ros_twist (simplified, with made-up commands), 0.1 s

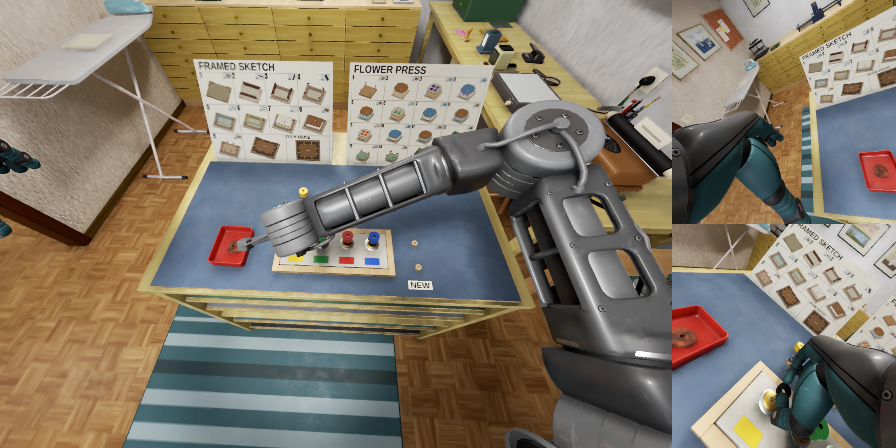R 521 -49 939, 0 0 -100, 97 -26 0, 7, tips 18 31 107, 18 61 108, 7 44 64, -10 42 58. L 560 272 1213, 0 0 -100, -100 0 0, 96, tips 15 12 123, 21 -106 124, 4 -106 125, -13 -107 122. Base. Head -24 58. Camera 223 -28 1431, 49 -22 -85, -41 -91 0

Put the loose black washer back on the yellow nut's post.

right_twist: {linear: {x: -0.001, y: 0.000, z: -0.020}, angular: {x: 0.00, y: 0.00, z: 0.00}}
right_gripper: {position: 0.000}
right_thumb: {thumb_x: 0.000, thumb_y: 0.000, thumb_z: 0.000}
right_index: {index_x: 0.000, index_y: 0.000, index_z: 0.000}
right_middle: {middle_x: 0.000, middle_y: 0.000, middle_z: 0.000}
right_ring: {ring_x: 0.000, ring_y: 0.000, ring_z: 0.000}
left_twist: {linear: {x: 0.000, y: 0.000, z: 0.000}, angular: {x: 0.00, y: 0.00, z: 0.00}}
left_gripper: {position: 0.096}
left_thumb: {thumb_x: 0.000, thumb_y: 0.000, thumb_z: 0.000}
left_index: {index_x: 0.000, index_y: 0.000, index_z: 0.000}
left_middle: {middle_x: 0.000, middle_y: 0.000, middle_z: 0.000}
left_ring: {ring_x: 0.000, ring_y: 0.000, ring_z: 0.000}
cmd_vel: {linear: {x: 0.000, y: 0.000}, angular: {z: 0.00}}
head: {pan: 0.00, tilt: 0.00}
